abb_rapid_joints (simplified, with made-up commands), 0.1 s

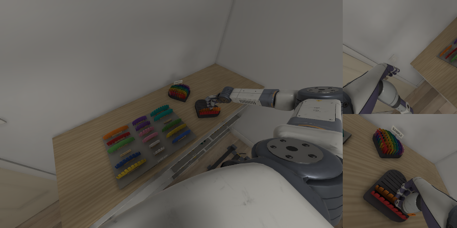R joints 55 79 -85 88 53 -34 48, 504 -545 67, -7 -3 -100, 96 -29 -6, 0, tips 16 41 124, 22 54 122, 4 53 124, -10 41 67, -21 38 63. L joints -51 79 97 111 93 -99 10, 357 513 489, 0 0 -100, -100 0 0, 96, tips 15 12 123, 21 -106 124, 4 -106 125, -13 -107 122, -28 -104 102. Torso joints 830. Base. Head -26 50. Camera 118 -34 687, 57 -28 -77, -44 -90 0
T_ROB_R: MoveAbsJ [54.5,78.8,-85.2,87.8,53.3,-34.1,47.7], v10, fine, tool0;
T_ROB_R: g_MoveTo 0.0;
T_ROB_R: Set_thumb [15.8,41.3,123.8];
T_ROB_R: Set_index [21.8,53.8,122.4];
T_ROB_R: Set_middle [3.9,52.6,123.9];
T_ROB_R: Set_ring [-10.1,41.0,67.1];
T_ROB_R: Set_little [-20.9,37.9,62.5];
T_ROB_L: MoveAbsJ [-50.7,78.9,97.3,110.7,93.0,-99.1,9.9], v10, fine, tool0;
T_ROB_L: g_MoveTo 96.0;
T_ROB_L: Set_thumb [15.0,12.0,123.1];
T_ROB_L: Set_index [21.1,-105.7,124.2];
T_ROB_L: Set_middle [4.0,-106.2,125.3];
T_ROB_L: Set_ring [-12.6,-106.9,121.5];
T_ROB_L: Set_little [-28.2,-104.4,102.2];
Set_torso [830.2];
Set_base [0.0,0.0,0.0];
Set_head [-26.4,50.3];

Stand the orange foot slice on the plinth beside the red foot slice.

T_ROB_R: MoveAbsJ [54.4,78.7,-85.3,87.7,53.3,-34.0,47.8], v10, fine, tool0;
T_ROB_R: Set_thumb [17.2,55.3,118.7];
T_ROB_R: Set_index [20.9,46.8,118.9];
T_ROB_R: Set_middle [4.9,46.5,120.9];
T_ROB_R: Set_ring [-10.7,40.3,66.7];
T_ROB_R: Set_little [-21.3,37.7,62.8];
T_ROB_L: MoveAbsJ [-50.7,78.9,97.3,110.7,93.0,-99.1,9.8], v10, fine, tool0;
Set_head [-26.3,50.3];
